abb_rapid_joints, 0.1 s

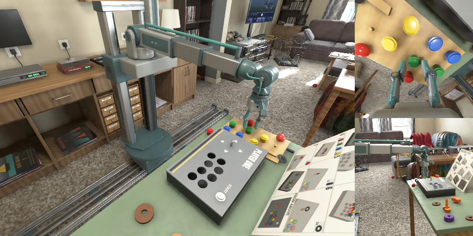R joints 0 86 155 155 0 -86 54, 818 1 53, 0 0 -100, -81 -59 0, 38. Torso joints 648. Base. Camera 1004 -672 513, -57 60 -57, 72 69 1
MoveAbsJ [-0.1,85.8,155.2,155.2,-0.1,-85.8,54.1], vmax, fine, tool0;
g_MoveTo 37.8;
Set_torso [648.2];
Set_base [0.0,0.0,0.0];

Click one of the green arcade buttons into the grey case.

MoveAbsJ [0.0,85.3,155.2,155.2,-0.1,-85.3,54.0], vmax, fine, tool0;
Set_base [0.0,0.2,0.0];
